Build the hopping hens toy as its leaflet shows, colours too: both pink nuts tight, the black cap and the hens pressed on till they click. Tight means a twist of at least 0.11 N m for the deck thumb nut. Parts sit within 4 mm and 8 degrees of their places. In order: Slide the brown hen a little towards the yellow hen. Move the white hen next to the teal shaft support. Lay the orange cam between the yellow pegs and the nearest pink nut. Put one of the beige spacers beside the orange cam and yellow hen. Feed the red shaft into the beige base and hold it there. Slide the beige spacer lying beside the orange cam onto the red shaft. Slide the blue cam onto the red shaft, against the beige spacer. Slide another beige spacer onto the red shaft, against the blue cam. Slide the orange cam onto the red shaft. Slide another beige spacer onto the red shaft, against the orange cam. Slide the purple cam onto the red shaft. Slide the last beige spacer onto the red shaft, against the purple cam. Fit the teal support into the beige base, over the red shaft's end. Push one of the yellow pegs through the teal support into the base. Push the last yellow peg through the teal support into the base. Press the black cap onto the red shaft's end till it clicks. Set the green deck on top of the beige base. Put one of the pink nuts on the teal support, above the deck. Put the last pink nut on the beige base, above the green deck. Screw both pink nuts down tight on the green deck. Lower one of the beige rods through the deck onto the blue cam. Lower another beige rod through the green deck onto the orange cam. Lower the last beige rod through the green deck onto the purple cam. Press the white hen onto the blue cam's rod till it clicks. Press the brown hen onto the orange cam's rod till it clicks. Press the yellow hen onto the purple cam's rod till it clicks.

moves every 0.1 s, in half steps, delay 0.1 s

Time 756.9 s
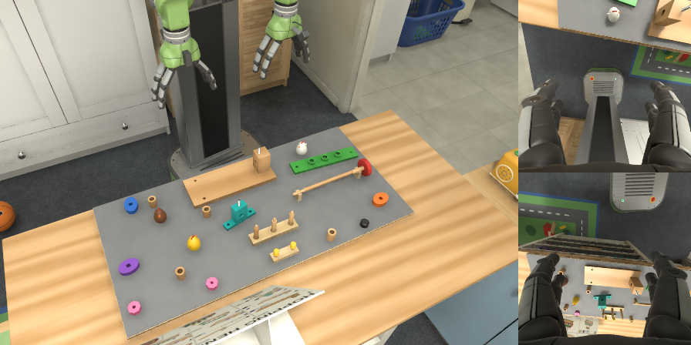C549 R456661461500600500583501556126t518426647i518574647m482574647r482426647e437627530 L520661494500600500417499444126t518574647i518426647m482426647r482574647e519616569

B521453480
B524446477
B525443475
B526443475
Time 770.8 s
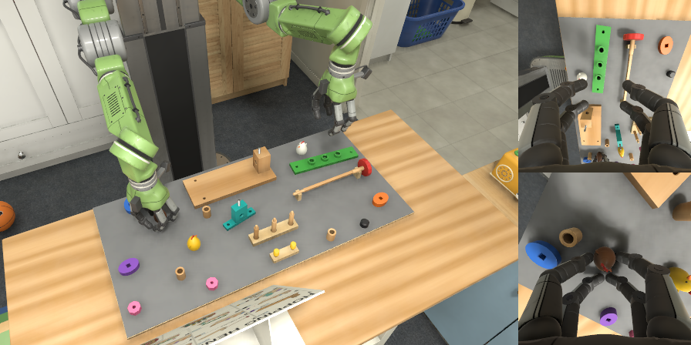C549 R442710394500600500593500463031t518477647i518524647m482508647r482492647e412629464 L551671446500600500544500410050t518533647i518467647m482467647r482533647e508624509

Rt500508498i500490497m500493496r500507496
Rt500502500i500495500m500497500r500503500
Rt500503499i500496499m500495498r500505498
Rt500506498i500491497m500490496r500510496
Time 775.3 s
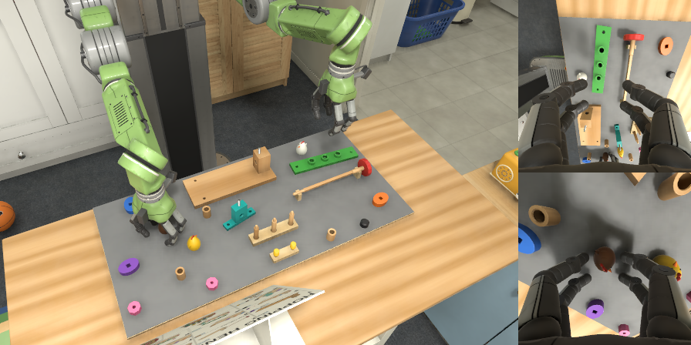C549 R446709386497600500593502464044t518470646i518530646m482529647r482471647e417628455 L550672447501600501547500412049t518533647i518467647m482467647r482533647e507624509

R498426504 L478532532506454492500t500496499i500506499m500506499r500494499e479522521
R499416502 L475536533509448491500t500503501i500495501m500496501r500504501e481526517
R499420502e500484500 L475538533509448491500e490514506
R500454500 L477540529511448492500e485506513
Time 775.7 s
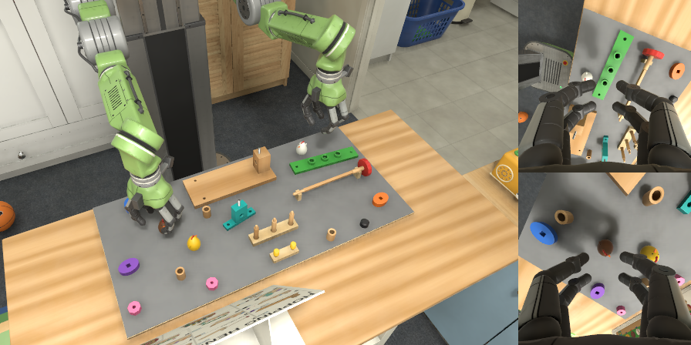C549 R446695386498600500593502464044t518470646i518530646m482529647r482471647e416622457 L546678453506600506572500431033t518525645i518477645m482477645r482523645e503628514

R499492502 L476540531511448492500e489504510
R500506500 L475538528512448494500e493502505
L475540528511448496500m500499500r500501500
L478542527512450497500
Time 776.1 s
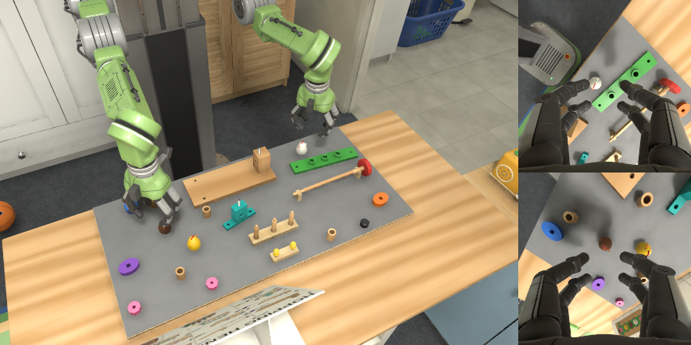C549 R446690386498600500593502463044t518470646i518530646m482529647r482471647e416622457 L542687459507598516593500462043t518529646i518470646m482471646r482529646e500629516

R498498504 L479542525512454499500
L485534517507466499500
L489528513504478500500
L494518508503488499500
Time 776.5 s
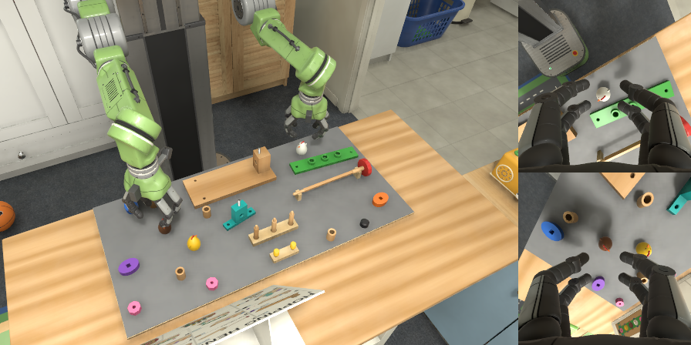C549 R446690386498600500593502463044t518470646i518530646m482529647r482471647e416622457 L538695464502597525600500493043t518529646i518470646m482471646r482529646e500629516

hold
L499500502
hold
hold
L499516502
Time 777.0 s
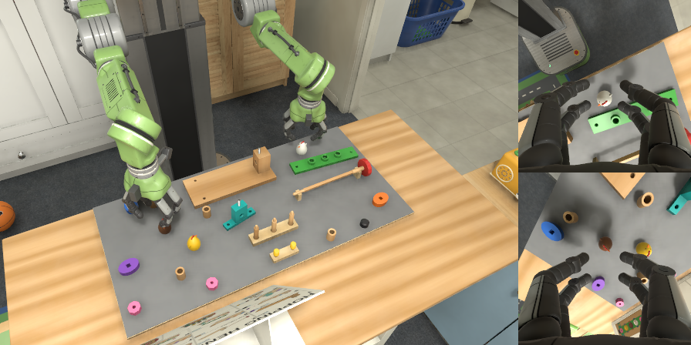C549 R446690386498600500593502463044t518470646i518530646m482529647r482471647e416622457 L537698465501596526600499499043t518529646i518470646m482471646r482529646e500630516

L499532502
L497540501
L500538500
L499532502
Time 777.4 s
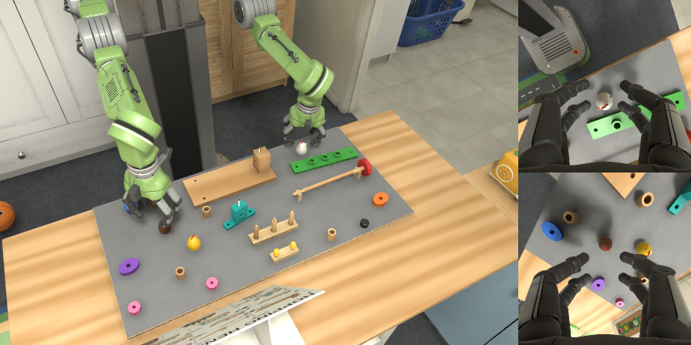C549 R446690386498600500593502463044t518470646i518530646m482529647r482471647e416622457 L537703464501596526600500498043t518529646i518470646m482471646r482529646e500632515

L499522502
L496512503497498501500
L496506503
L499500502500500500500
